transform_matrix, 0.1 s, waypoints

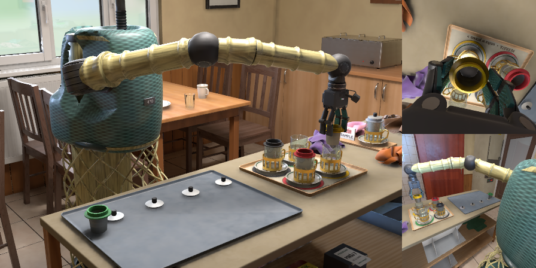R 858 299 171, 0 0 -100, -17 -99 0, 72. Base. Camera 1636 -1311 669, -63 72 -29, 75 66 -1
matrix: 0.985 -0.171 -0.005 0.858 -0.171 -0.985 -0.001 0.299 -0.005 0.002 -1.000 0.171; gripper: 0.072
base: 0.000 0.000 0.000

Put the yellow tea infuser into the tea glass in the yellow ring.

matrix: 0.988 -0.157 -0.007 0.856 -0.157 -0.988 -0.002 0.299 -0.006 0.003 -1.000 0.167; gripper: 0.068
base: 0.000 0.000 0.001
